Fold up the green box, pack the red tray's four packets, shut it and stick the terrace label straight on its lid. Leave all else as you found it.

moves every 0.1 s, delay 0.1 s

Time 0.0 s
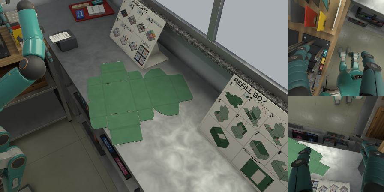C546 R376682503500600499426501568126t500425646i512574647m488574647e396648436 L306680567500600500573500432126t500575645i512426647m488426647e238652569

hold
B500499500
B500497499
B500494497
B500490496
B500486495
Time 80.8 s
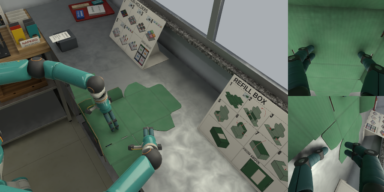C546 R505724406497562578497422562043t500471645i512531646m488530647e459672306 L460727437512599505450502586113t500567645i512437646m488436647e385673466

hold
Rt500494501 Lt500497501
Rt500493501 Li500497501
R502504501t500493502 L499521502t500496502
R502506501t500492502 Lt500496502
R502508501t500492502 Lt500496502i500497500
R502509501t500491502 Lt500495502
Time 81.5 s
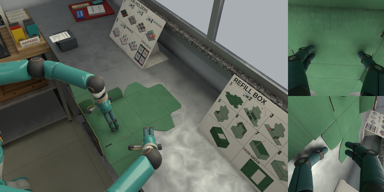C546 R505724406497562578497421562043t500471645i512531646m488531646e459673306 L460727437512599504450502586113t500567645i512437647m488436647e385673466

Rt500490502 Li500496500
Rt500488502
Rt500487502
Rt500486502 Lt500495502
hold
R501508503t500485502
R500507505t500485502 Li500496501
R499507508t500484501 Lt500495501
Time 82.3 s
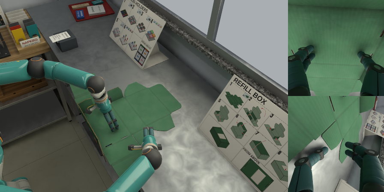C546 R505724406497562578497422562043t500471645i512531646m488531646e459673306 L459727437511599505449501586113t500566646i512436646m488436647e385673466

R498507511
R497507513t500485501 Lt500495501
R497506512 Lt500495501
R498507510t500488502
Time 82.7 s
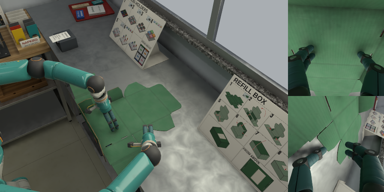C546 R504723409497562578496422562048t500467645i512531646m488531646e459672308 L459727437512599505450502586112t500565645i512436647m488436647e385673466

R498507508
R499505506t500491502e500498502
R499502505t500492502 Li500496499
R499496505t500494502 Lt500494502
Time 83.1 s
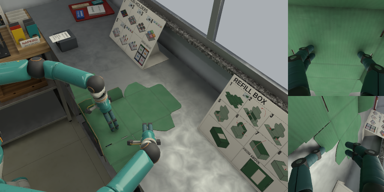C546 R504722410497563578496422563052t500463646i512531646m488531646e460671309 L459727437512599504450502586112t500566645i512436647m488436647e385673466

R499491505t500497501
R497486506t500501500
R496483509500500501500t500505500
R493484514498500501500t500507499
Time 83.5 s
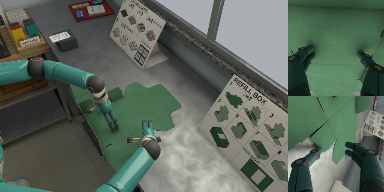C546 R504718411497563578496422562058t500456647i512531646m488531646e460669309 L459727437511599505449501586112t500566645i512436646m488436647e385673466

R490486519496499501500t500510499
R485491528494499501500t500512499
R481497536493499501500t500512499
R478506542492501502500t500509500e503488535 Lt500493502
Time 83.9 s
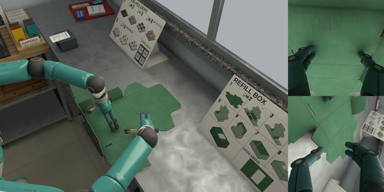C546 R501711416498568574495426568052t500462646i512531646m488531646e461662312 L459727437511599505449502586113t500566645i512436646m488436647e385673466

R479516542492503502500t500502501e502491538
R485513536493506501500e500491535
R487516529493507500500t500501500 L499521501501500500500
R491516522494506500500t500499500
